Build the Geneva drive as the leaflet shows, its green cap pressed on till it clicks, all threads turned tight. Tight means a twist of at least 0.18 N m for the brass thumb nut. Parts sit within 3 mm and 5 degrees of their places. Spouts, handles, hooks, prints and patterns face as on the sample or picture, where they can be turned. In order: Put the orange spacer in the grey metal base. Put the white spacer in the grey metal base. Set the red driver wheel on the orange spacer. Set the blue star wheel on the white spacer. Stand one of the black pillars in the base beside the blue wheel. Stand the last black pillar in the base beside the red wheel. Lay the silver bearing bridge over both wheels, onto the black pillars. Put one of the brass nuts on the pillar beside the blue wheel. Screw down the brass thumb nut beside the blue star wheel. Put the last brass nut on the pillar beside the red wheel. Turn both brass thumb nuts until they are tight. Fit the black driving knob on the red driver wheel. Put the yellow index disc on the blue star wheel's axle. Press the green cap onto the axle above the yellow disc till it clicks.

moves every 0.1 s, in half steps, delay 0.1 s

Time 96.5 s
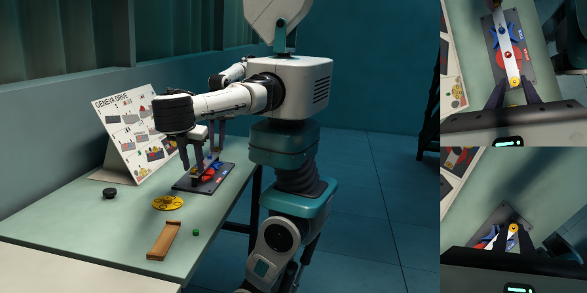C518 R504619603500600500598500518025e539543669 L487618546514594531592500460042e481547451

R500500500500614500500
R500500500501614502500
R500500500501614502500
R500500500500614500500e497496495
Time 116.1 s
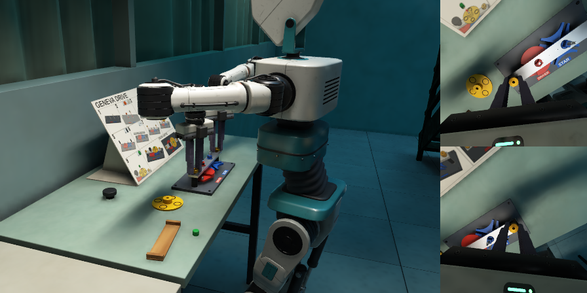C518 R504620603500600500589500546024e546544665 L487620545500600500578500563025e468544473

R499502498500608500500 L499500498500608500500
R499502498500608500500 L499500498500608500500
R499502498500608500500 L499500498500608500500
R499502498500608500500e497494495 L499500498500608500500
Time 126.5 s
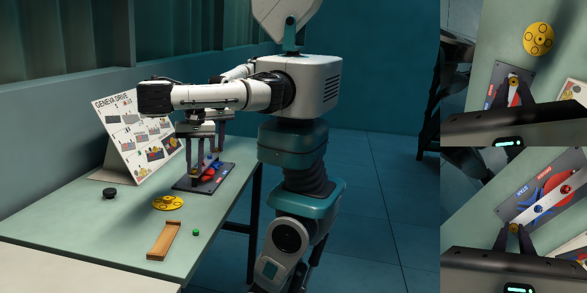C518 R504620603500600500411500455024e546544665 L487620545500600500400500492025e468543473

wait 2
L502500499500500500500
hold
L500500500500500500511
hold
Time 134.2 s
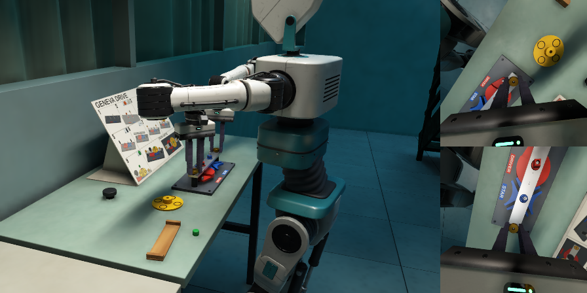C518 R504620603499600499401499512025e546544665 L487621545500600500414500449025e468545473

hold
R500500500
R499494503 L500500500500506500500
R498468515 L500500500500530500500
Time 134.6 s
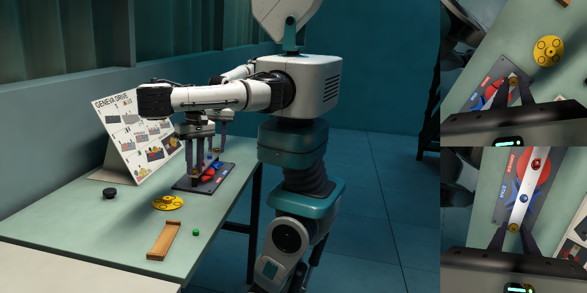C518 R504620603499600499401500512037e546544666 L487621545500600500414500449025e468545473

R494446534500500500512 L500500500500558500500
R488446565 L502500499500568500500e497492502
R480456588500500500507 L502500499500562500500
R472472598 L500500500498550501500
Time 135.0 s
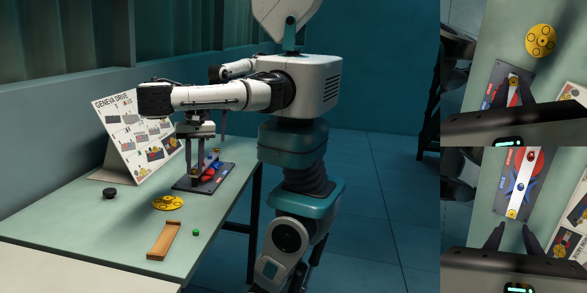C518 R502610614499600499401499512056e551540670 L487621545500600500402500483026e468544473

R466486592500500500504 L501500502500538500500
R471496573 L501500502500524500500
R479500550
R489500525
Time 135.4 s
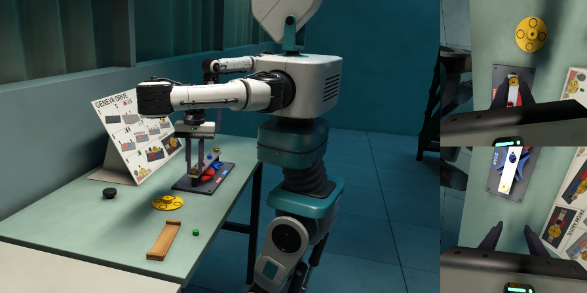C518 R496607632499600499401500512060e558539675 L487621545500600500400500504025e468544473

hold
R500500500
hold
L501500502500502500512
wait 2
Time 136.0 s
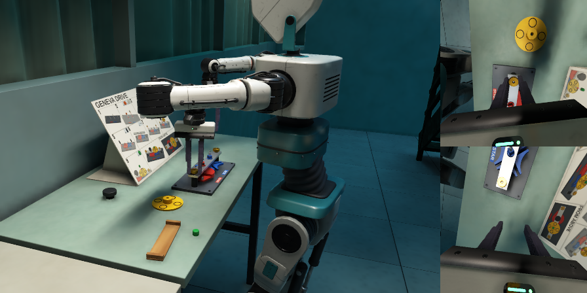C518 R495607633499600499401499512060e559539675 L487621545500600499400500504025e468544473

hold
L500500500500502500500
hold
L499496498500496500500
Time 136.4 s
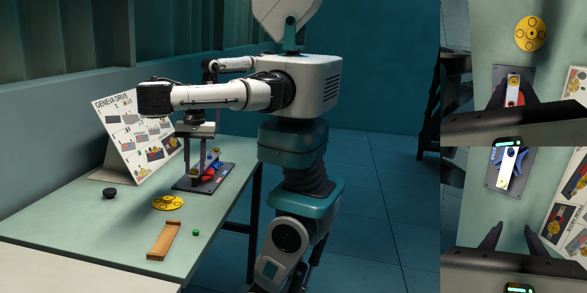C518 R495607634499600499401499512060e559539675 L487621545500600500400500506037e467544473

L496480500500484500500
L492466502500466500504
L494474501500438500500
L494490501500416500507
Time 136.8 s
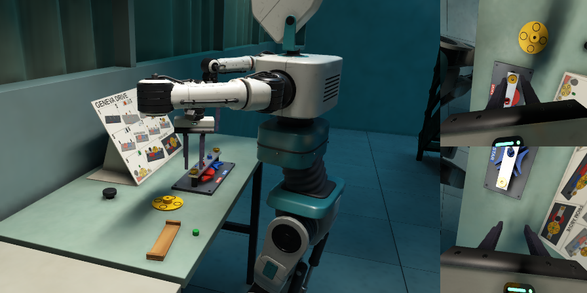C518 R495607633499600499401499512060e558539675 L486615545500600500402500478041e468542473

L494498501500406500500e500496500
L492500502500404500503
L490500503500404500500
L488500500500404500500
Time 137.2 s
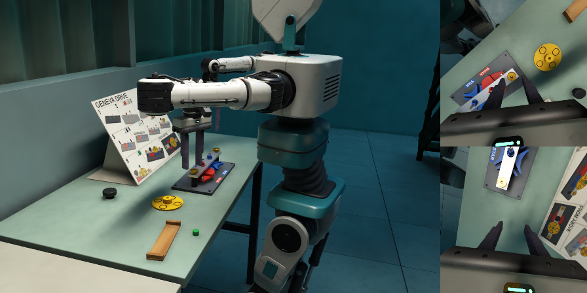C518 R495607633499600499401499512060e558539675 L484615546500600500435500424047e468542473

L483500499500406500500e503496493
L476500495500406500505
L467500492500404500500
L455502487500404500503
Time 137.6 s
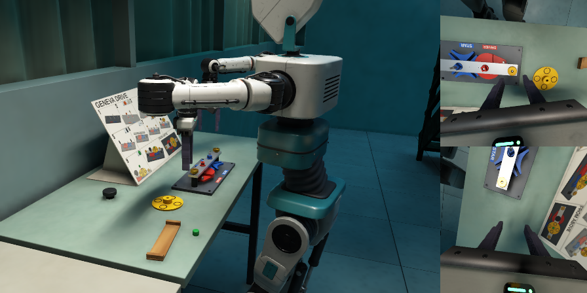C518 R495607633499600499401499512060e558539675 L480615545500600500502500400052e468542471

L437504480500404500500
L419506474500406500500
L405506466498406501500e515498475
L396506462499406503505e512494481
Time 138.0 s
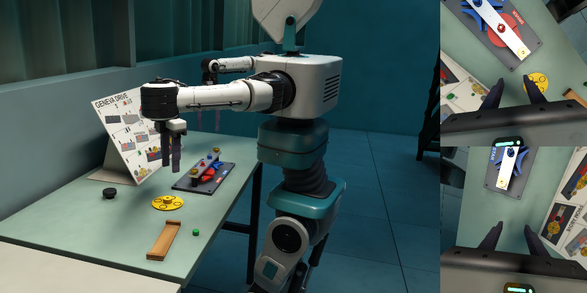C518 R495607633499600499401499512060e559539675 L462616539501600500575499434055e472543465

L390506460499406503500
L390506460501406502503
L393506461501406502500
L400506464498408501500
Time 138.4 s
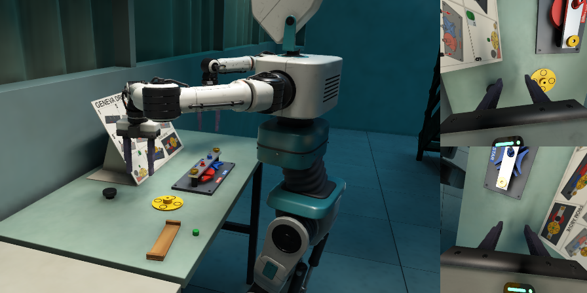C518 R495607633499600499401499512060e559539675 L441617531500600501600500491063e473543463

L418508472498414501500
L437510480499430503500e489500513
L453522484499462503500e493500511
L465528488499488503503
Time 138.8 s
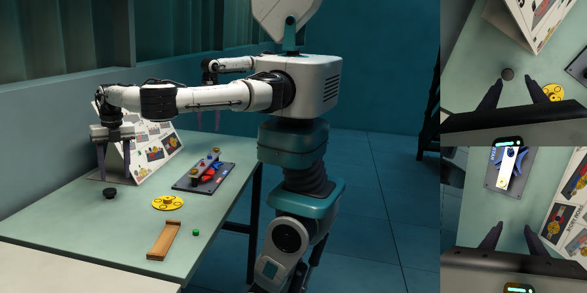C518 R495607633499600499401499512060e558539675 L423620525500600500587500549063e470544467

L483520494
L495504499
hold
hold
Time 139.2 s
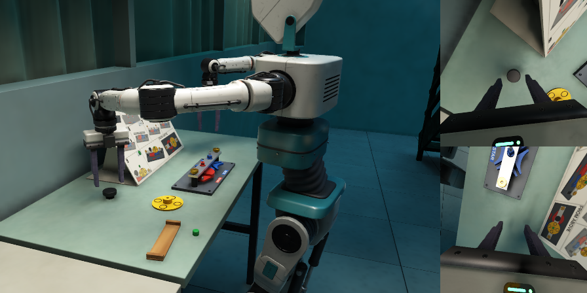C518 R495607633499600499401499512060e558539675 L420623524500600500587501550066e470545468

hold
hold
L499520503
L499538503502502499500
L498542501
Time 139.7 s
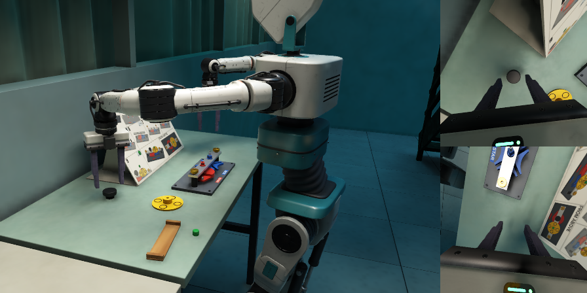C518 R495607633499600499401499512060e558539675 L420627524500600500587500549066e470546469

L498536501
L500526500
L500518500500500500460
L500510500500500500460
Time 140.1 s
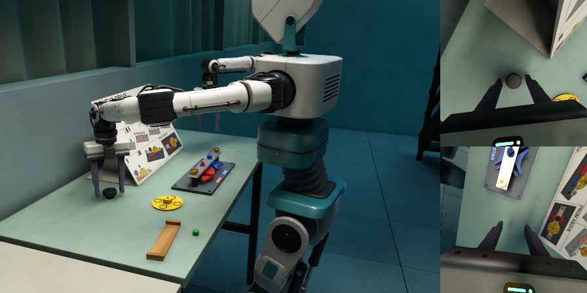C518 R495607633499600499401499512060e558539675 L420633524500600500587500549066e469548470

L500502500500500500460
hold
hold
L500500500500500500460
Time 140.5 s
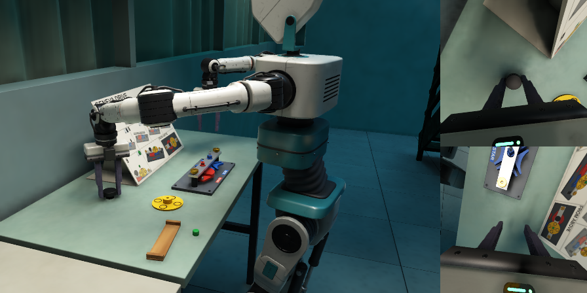C518 R495607633499600499401499512060e558539675 L420633524500600500587500549041e469548470

L503496501500500500490
L513472506500500500490
L531450517500500500490
L560450534
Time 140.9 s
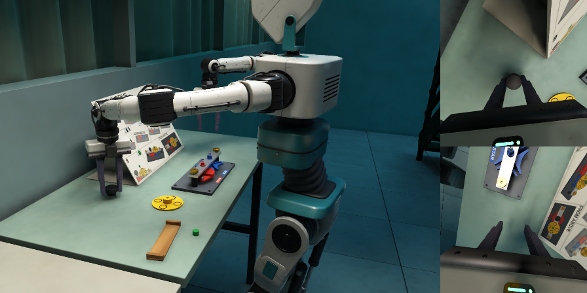C518 R495607633499600499401499512060e558539675 L422629525500600500587500549041e470548469

L588460550e504482491
L601470556e499484498
L605476556e495490508
L606478558e491494517
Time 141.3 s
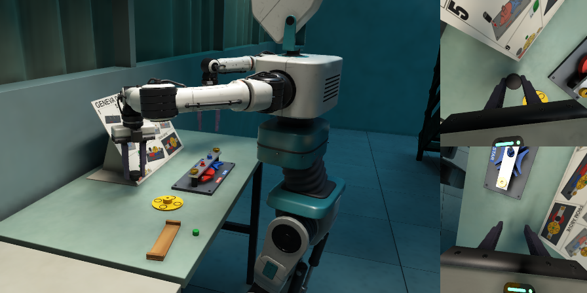C518 R495607633499600499401499512060e558539675 L444621538499600500587501549041e470544467

L605476559e486492527
L605476559e481490539
L605478559
L604478557
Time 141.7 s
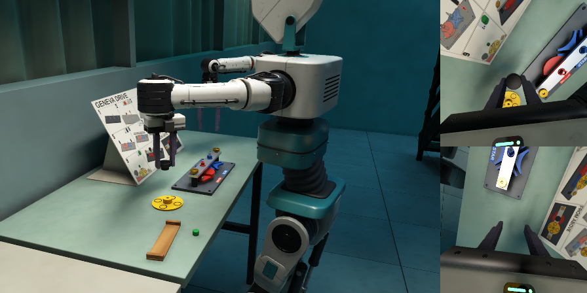C518 R495607633499600499401499512060e558539675 L464616549499600500587501549041e468542472

L601478556
L596482552
L586490547
L560504534
